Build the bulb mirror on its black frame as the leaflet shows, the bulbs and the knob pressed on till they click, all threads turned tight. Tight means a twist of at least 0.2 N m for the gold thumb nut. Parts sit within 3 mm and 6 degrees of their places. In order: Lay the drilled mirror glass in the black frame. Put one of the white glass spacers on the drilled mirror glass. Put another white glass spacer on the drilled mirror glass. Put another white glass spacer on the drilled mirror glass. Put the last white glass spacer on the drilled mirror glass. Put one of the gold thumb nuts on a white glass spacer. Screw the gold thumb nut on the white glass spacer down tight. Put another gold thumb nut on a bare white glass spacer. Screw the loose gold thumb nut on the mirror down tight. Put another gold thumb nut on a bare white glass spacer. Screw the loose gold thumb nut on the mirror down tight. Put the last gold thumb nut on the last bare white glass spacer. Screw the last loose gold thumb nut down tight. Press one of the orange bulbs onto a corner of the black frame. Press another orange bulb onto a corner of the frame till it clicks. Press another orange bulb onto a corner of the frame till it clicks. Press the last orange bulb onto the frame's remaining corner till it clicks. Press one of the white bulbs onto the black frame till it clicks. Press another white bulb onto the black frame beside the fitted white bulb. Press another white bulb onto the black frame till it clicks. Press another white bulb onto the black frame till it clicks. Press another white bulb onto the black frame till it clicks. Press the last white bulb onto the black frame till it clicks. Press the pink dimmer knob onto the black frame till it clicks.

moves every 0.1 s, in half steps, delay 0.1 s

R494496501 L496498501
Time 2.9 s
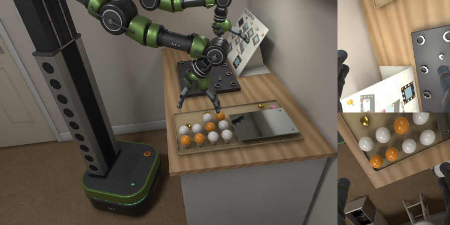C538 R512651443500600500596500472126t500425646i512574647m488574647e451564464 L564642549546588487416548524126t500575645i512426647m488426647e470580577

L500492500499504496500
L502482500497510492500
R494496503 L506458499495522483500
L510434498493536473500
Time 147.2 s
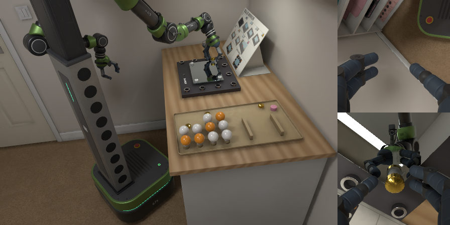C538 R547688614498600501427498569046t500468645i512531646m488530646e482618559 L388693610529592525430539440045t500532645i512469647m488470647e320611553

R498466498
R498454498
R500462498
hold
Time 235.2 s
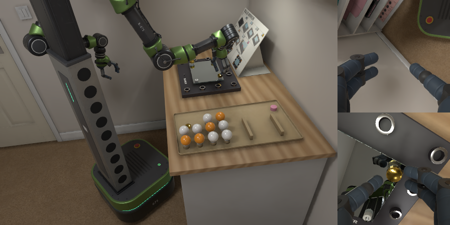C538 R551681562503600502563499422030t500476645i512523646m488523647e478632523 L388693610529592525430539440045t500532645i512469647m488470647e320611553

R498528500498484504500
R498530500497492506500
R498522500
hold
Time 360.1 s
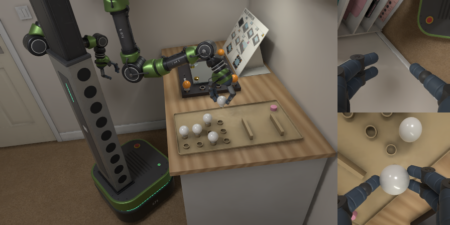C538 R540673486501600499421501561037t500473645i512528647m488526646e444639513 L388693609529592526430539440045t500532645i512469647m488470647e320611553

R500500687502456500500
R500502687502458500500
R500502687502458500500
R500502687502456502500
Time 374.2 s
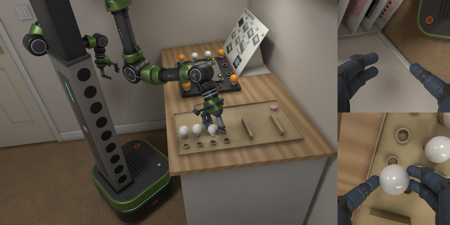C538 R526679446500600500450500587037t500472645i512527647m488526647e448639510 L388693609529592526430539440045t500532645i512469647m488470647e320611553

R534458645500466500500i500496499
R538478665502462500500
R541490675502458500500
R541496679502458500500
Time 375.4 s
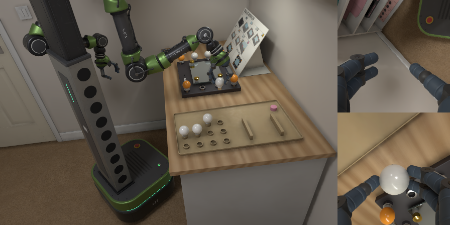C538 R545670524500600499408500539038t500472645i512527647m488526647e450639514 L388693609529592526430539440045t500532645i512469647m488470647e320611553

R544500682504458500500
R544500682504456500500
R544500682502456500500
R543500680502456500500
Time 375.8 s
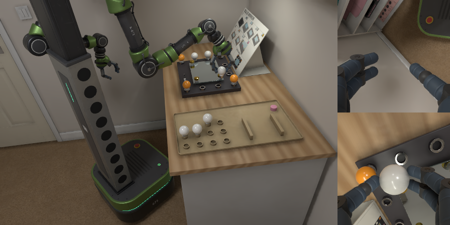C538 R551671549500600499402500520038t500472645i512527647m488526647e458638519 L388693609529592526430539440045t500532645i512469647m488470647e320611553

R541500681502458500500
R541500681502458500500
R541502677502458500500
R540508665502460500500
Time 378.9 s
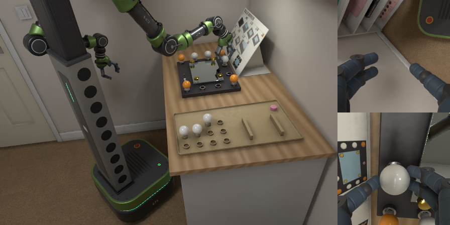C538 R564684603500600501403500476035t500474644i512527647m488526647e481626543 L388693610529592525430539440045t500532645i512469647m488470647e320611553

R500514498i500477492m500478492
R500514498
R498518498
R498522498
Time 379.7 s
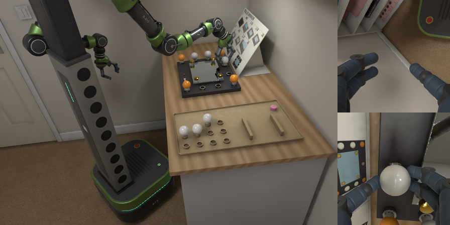C538 R565686603500600501403501476035t500475644i512527645m488526646e481626543 L387693609530592526430539440045t500532645i512469647m488470647e320611553

R502502500500500500500
hold
hold
hold
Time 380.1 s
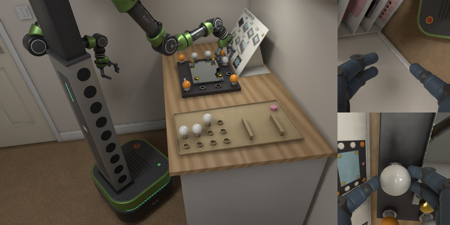C538 R565686603500600501403500476035t500475644i512527646m488526646e481626543 L388693610530592525430539440045t500532645i512469647m488470647e320611553

hold
hold
R500500500500500500500
hold
hold
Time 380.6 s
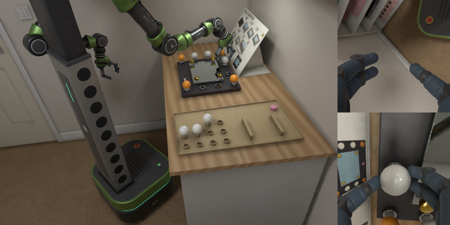C538 R565686603500600501403500476035t500475644i512527646m488526646e481626543 L388693610530592525430539440045t500532645i512469647m488470647e320611553

hold
hold
hold
R500498500
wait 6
R500500500500500500500t500514496i500487497m500487497
Rt500501500i500499500m500499500
Rt500499500i500501500m500501500
Rt500497500i500502500m500502500
R498500498t500497500i500503500m500503500
Rt500494500i500505500m500505500
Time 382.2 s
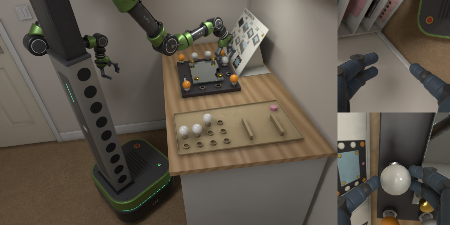C538 R565686603499600501403500476040t500472644i512530646m488529646e482626544 L388693610529592525430539440045t500532645i512469647m488470647e320611553

R498498498t500494501i500505500m500506500
Rt500495501i500503500m500504500
Rt500497501
hold
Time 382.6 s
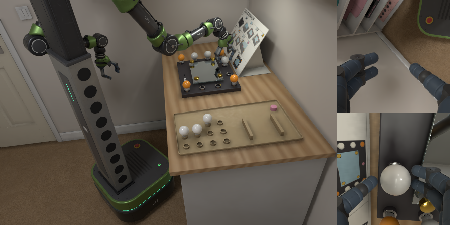C538 R565686603499600501403500476051t500466645i512534646m488534646e481626543 L388693610529592525430539440045t500532645i512469647m488470647e320611553

R500486500
R502462500502500498500t500499500
R499440494502502498500t500502500i500499500m500499500
R494432483500504500500t500508499i500494500m500494500
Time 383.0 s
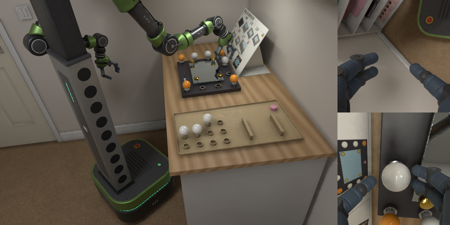C538 R565683603500600501403500476052t500465645i512534646m488534646e481626543 L388693610529592525430539440045t500532645i512469647m488470647e320611553

R485442457500514500500t500502500i500499500m500498500
R473460420500526500500t500499500i500499500
R461480381500540500500
R450492350500550502500m500501500
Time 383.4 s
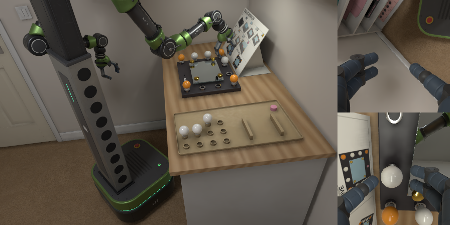C538 R562674593501600501401501487047t500467645i512532646m488531646e476630538 L388693610529592525430539440045t500532645i512469647m488470647e320611553

R446496333498556502500
R443498325498558502500
R441500323498558500500
R441500321498558500500
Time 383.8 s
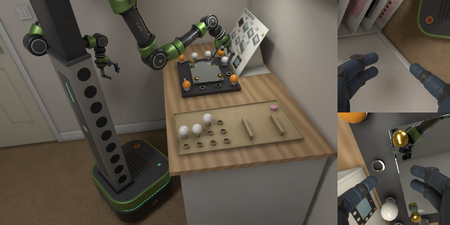C538 R555674570500600502401500513048t500467645i512532646m488532646e468635528 L388693609529592525430539440045t500532645i512469647m488470647e320611553

R439500322498560500500
R441500321498560502500
R441500323498560502500
R441500323498560502500
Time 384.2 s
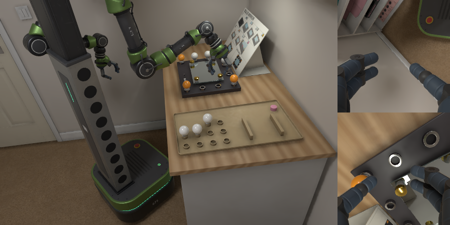C538 R546674542501600502410500544048t500467645i512532646m488532646e454639517 L388693609529592525430539440045t500532645i512469647m488470647e320611553

R441500323498560502500
R441500321498560502500
R441500321496560500500
R441502321496560500500
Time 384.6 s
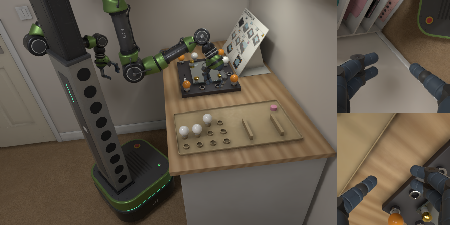C538 R537674515500600502429499570048t500467645i512532646m488532646e443639512 L388693609530592525430539440045t500532645i512469647m488470647e320611553

R441504325496558500500
R444510329498556502500
R450520350498550502500
R462534385498540502500
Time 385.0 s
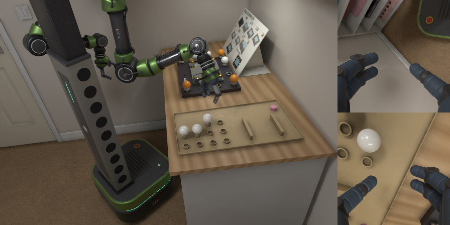C538 R528675488500600502454499589048t500467645i512532646m488532646e437639513 L388693609530592526430539440045t500532645i512469647m488470647e320611553

R474540424496526500500
R486530459
hold
R497506494498502500500
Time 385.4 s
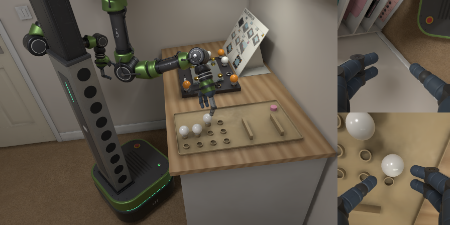C538 R524680475500600501467500594048t500467645i512532646m488532646e436639515 L388693609530592526430539440045t500532645i512469647m488470647e320611553

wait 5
R500500502
hold
hold
hold
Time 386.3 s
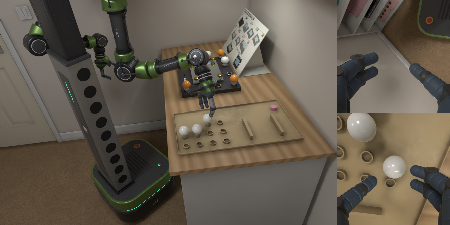C538 R524680475500600500467500595048t500467645i512532646m488532646e436639515 L388693609530592526430539440045t500532645i512469647m488470647e320611553

R498524498
R496546498
R494560499
R496556500
R498540500
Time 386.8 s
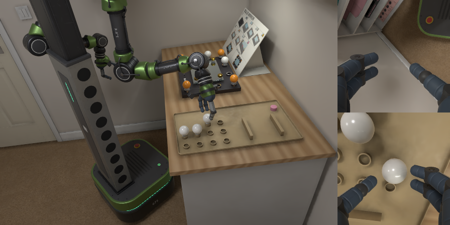C538 R523687475500600500467500595048t500467645i512532646m488532646e435639515 L388693609530592526430539440045t500532645i512469647m488470647e320611553

hold
hold
Rt500504500i500497500m500496500
Ri500496500m500495500
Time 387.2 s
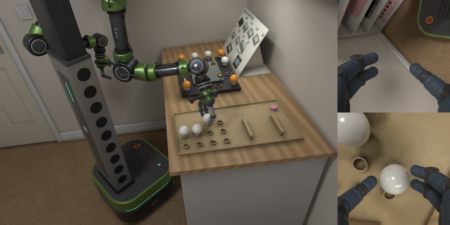C538 R523691475500600500467500595048t500467645i512532646m488532646e435639515 L388693609530592526430539440045t500532645i512469647m488470647e320611553

Rt500505500
Rt500505500i500496500m500495500
Ri500496500m500495500
Rt500499500i500496500m500501500
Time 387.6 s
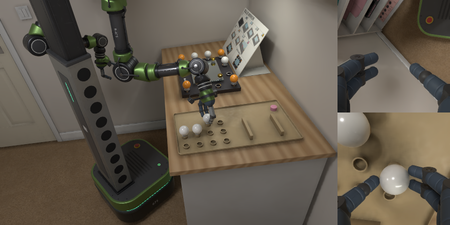C538 R523691475500600500467500595040t500471645i512528646m488528647e435639515 L388693609530592526430539440045t500532645i512469647m488470647e320611553

Rt500502500i500500501m500499500
Rt500505499i500498500m500496499
Rt500509498i500496499m500494499
Rt500506499i500496499
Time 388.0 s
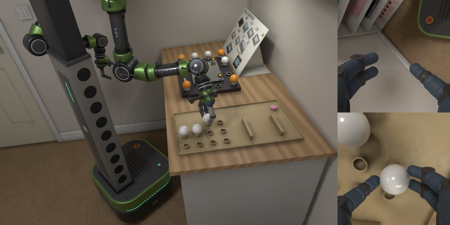C538 R523691475500600500467500595038t500472645i512528647m488527647e435639515 L388693609530592526430539440045t500532645i512469647m488470647e320611553

Rt500506499i500495499m500494499
Rt500506499
Rm500494499
hold
Rt500507498
Rm500493498
Ri500495498
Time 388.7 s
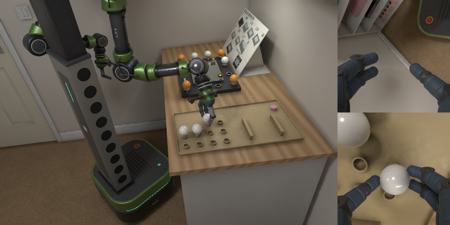C538 R523691475500600500467500595038t500473645i512527647m488527647e435639515 L388693609530592526430539440045t500532645i512469647m488470647e320611553

R500494500i500495499
R500470500t500506499m500494499
R500440504i500496499m500495499
R509418523500494500500t500505499
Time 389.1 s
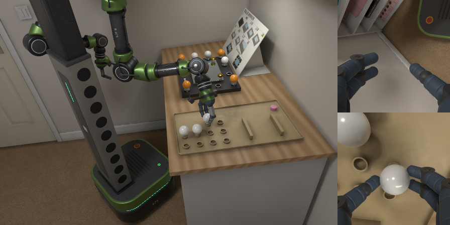C538 R523689475500600500467500595038t500472645i512527646m488527647e435639515 L388693609530592526430539440045t500532645i512469647m488470647e320611553

R521410550500488500500
R537424587500478500500
R551444617500470502500
R559468642500464502500
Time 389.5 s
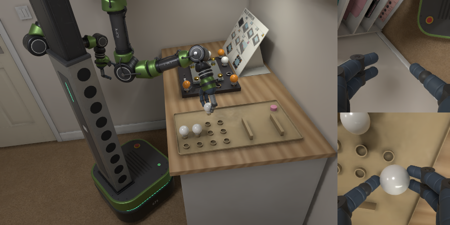C538 R526677481501600500463500593038t500472645i512527646m488527647e437639514 L388693609530592526430539440045t500532645i512469647m488470647e320611553

R565482656502462500500i500497499
R568494664502460500500
R570498667502458500500
R570500669502458500500
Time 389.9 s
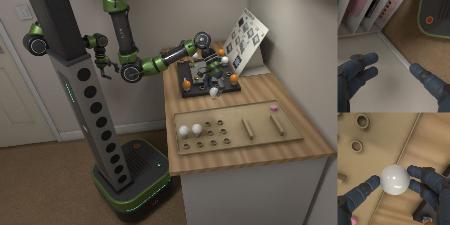C538 R536673504500600499445501584038t500472645i512527646m488527647e443639513 L388693609529592526430539440045t500532645i512469647m488470647e320611553

R570500669502458500500
R570500669502458500500
R570498669502458500500
R570498669502458500500
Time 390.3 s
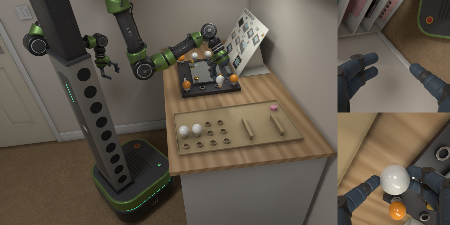C538 R548673533500600499426500567038t500472645i512527646m488527647e459638518 L388693609529592526430539440045t500532645i512469647m488470647e320611553

R570498667502458500500
R568500666502458500500
R563502656502460500500
R552510629502468500500
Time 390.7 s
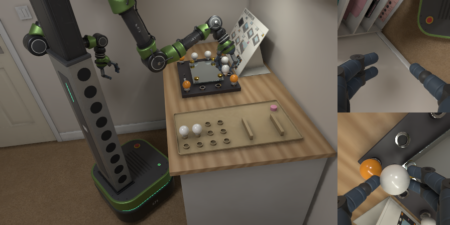C538 R560673559499600499413500548038t500472645i512527646m488527647e472634529 L388693610529592526430539440045t500532645i512469647m488470647e320611553

R538518594502476498500
R522518556
R511512527
R503504510502496500500
